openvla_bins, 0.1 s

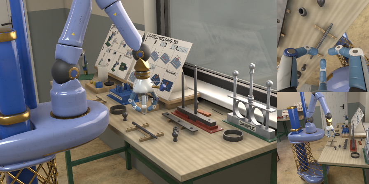R 25 83 1683, 5 95 30, -86 20 -47, 30, tips 0 -23 133, 20 12 133, -20 12 133. Base. Camera 710, -5 -95 -31

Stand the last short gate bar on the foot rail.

127 133 133 128 128 128 54 128 128 128 128 128 128 128 128 128 128 128 128
